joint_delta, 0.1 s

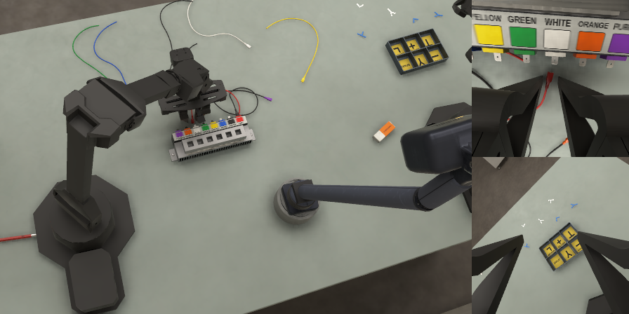R joints -2 -47 140 3 48 -150, 310 -473 999, 62 1 -78, -43 -83 -35, 66. L joints 54 12 118 3 50 56, 258 186 812, -3 -1 -100, -6 100 -1, 18. Camera -281 384 2057, 31 -21 -93, -25 -96 13

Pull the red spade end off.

hold
